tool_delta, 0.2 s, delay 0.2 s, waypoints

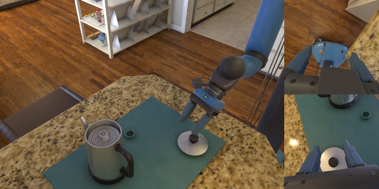R 147 588 521, -54 76 -35, -55 0 84, 54. L 504 647 332, 0 100 0, -88 0 48, 94. Base. Camera 1629, -1 66 75, 100 1 0

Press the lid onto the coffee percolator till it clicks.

R465493501501500498500 L500500500 B500500500
